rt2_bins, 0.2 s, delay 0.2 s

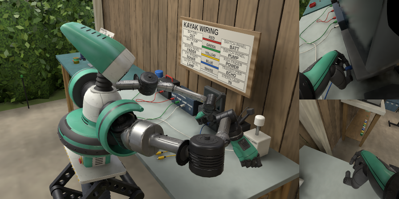R 511 -361 122, 39 19 -90, 0 -98 -20, 12, tips 17 28 106, 17 67 107, 6 43 74, -10 40 66, -21 39 60. L 665 60 29, 33 -16 -93, 7 -98 20, 1, tips 15 -36 105, 18 -58 108, 6 -45 63, -10 -43 56, -22 -42 51. Base. Camera -255 -940 805, 43 80 -42, 88 -48 -1

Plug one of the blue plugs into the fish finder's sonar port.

0 128 128 128 128 128 128 221 128 128 128 128 128 128 128 128 128 128 128 128 128 128 128 125 129 128 128 126 124 255 128 128 128 128 128 128 128 128 128 128 128 128 128 128 128 128 128 128
